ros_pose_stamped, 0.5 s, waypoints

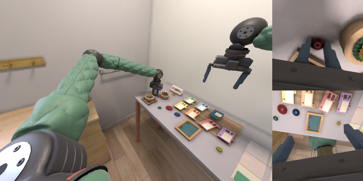R 696 -57 313, 0 0 -100, 0 -100 0, 110. L 835 315 15, 0 0 -100, 0 -100 0, 28. Camera 138 53 523, 69 48 -54, 57 -82 0
right_pose: {position: {x: 0.6962, y: -0.0569, z: 0.3127}, orientation: {x: 1.000, y: 0.000, z: -0.001, w: 0.001}}
right_gripper: {position: 0.1100}
left_pose: {position: {x: 0.8348, y: 0.3153, z: 0.0154}, orientation: {x: 1.000, y: -0.002, z: 0.000, w: 0.000}}
left_gripper: {position: 0.0284}

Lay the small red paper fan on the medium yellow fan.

right_pose: {position: {x: 0.6960, y: -0.0569, z: 0.3129}, orientation: {x: 1.000, y: 0.000, z: -0.001, w: 0.001}}
left_pose: {position: {x: 0.8054, y: 0.3190, z: 0.0924}, orientation: {x: 1.000, y: 0.016, z: 0.000, w: 0.000}}
left_gripper: {position: 0.0258}
